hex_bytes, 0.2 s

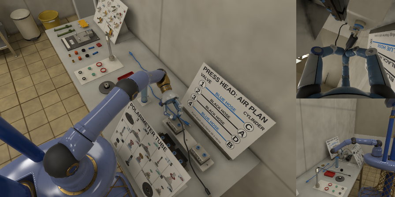R 155 840 493, 35 30 -89, 94 -13 32, 4, tips 0 -12 133, 5 6 132, -9 5 132. Base. Camera 982, 0 81 59, 100 0 0

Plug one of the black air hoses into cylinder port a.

7FC7FC81C800800800FFF800800800800800800800800800800800800
